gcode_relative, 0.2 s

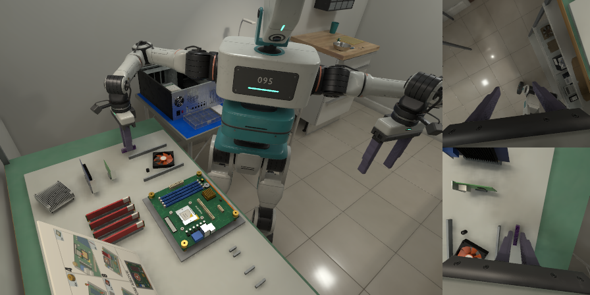R 201 -487 38, 1 0 -100, -71 -70 -1, 21. L 300 368 199, 0 0 -100, 45 -89 0, 90. Base. Camera 949 -44 703, -78 -7 -63, -15 99 7

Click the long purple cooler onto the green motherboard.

T1 G91 G1 X-0.4 Y0.1 Z-6.3
